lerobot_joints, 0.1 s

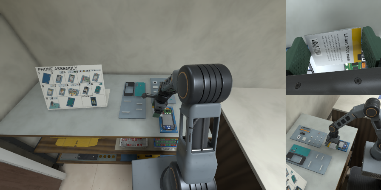R joints 2 23 119 21 39 -101, 455 29 72, 2 22 -98, 99 -12 -1, 80. Torso joints 513. Base. Head -6 47. Camera 19 158 691, 68 -7 -73, -11 -99 0
{"j1.pos": 1.8, "j2.pos": 23.5, "j3.pos": 118.9, "j4.pos": 20.6, "j5.pos": 39.0, "j6.pos": -100.9, "grip.pos": 85, "t1.pos": 513.2, "forward.pos": 0.0, "left.pos": 0.0, "turn_left.pos": 0.0, "pan.pos": -6.1, "tilt.pos": 46.9}

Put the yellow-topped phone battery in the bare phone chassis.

{"j1.pos": 7.7, "j2.pos": 21.7, "j3.pos": 123.6, "j4.pos": 20.9, "j5.pos": 38.0, "j6.pos": -108.0, "grip.pos": 83, "t1.pos": 513.2, "forward.pos": 0.0, "left.pos": 0.0, "turn_left.pos": 0.0, "pan.pos": -6.1, "tilt.pos": 46.9}
